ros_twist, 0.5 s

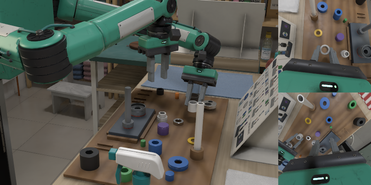R 614 -91 236, 0 -1 -100, -62 -78 1, 36. L 705 45 100, -9 -56 -82, -99 16 0, 30. Base. Camera 860 -1105 619, -26 88 -39, 96 29 1

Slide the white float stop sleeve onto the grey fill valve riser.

right_twist: {linear: {x: 0.236, y: -0.081, z: -0.013}, angular: {x: 0.02, y: 0.01, z: 1.02}}
right_gripper: {position: 0.036}
left_twist: {linear: {x: -0.210, y: -0.111, z: 0.152}, angular: {x: -0.01, y: 0.00, z: -0.84}}
left_gripper: {position: 0.000}
cmd_vel: {linear: {x: 0.000, y: 0.000}, angular: {z: 0.000}}
